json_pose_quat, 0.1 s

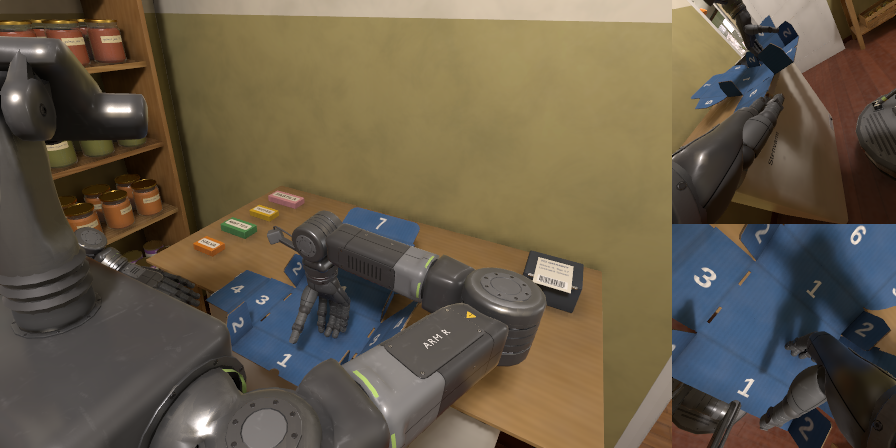R 361 -36 910, -53 1 -85, 85 -3 -53, 96, tips 15 -12 123, 21 107 124, 4 104 125, -12 107 122, -28 103 103. L 293 349 834, 8 -23 -97, -34 91 -25, 28, tips 55 -104 74, 27 -143 97, 4 -151 105, -18 -142 101, -40 -123 85. Base. Camera -98 -350 1469, 76 43 -49, 49 -87 1
{"right": {"position": [0.361, -0.036, 0.910], "rotation": [0.197, -0.692, -0.667, 0.194], "gripper": 0.096, "thumb": [0.015, -0.012, 0.123], "index": [0.021, 0.107, 0.124], "middle": [0.004, 0.104, 0.125], "ring": [-0.012, 0.107, 0.122], "little": [-0.028, 0.103, 0.103]}, "left": {"position": [0.293, 0.349, 0.834], "rotation": [0.021, -0.175, 0.977, -0.123], "gripper": 0.028, "thumb": [0.055, -0.104, 0.074], "index": [0.027, -0.143, 0.097], "middle": [0.004, -0.151, 0.105], "ring": [-0.018, -0.142, 0.101], "little": [-0.040, -0.123, 0.085]}, "base": [0.000, 0.000, 0.000]}

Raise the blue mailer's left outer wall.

{"right": {"position": [0.357, -0.037, 0.898], "rotation": [0.216, -0.685, -0.663, 0.212], "index": [0.021, 0.106, 0.124], "middle": [0.005, 0.129, 0.119], "little": [-0.028, 0.104, 0.103]}, "left": {"position": [0.296, 0.329, 0.802], "rotation": [0.028, -0.239, 0.962, -0.126], "middle": [0.004, -0.154, 0.101], "ring": [-0.018, -0.145, 0.097]}}
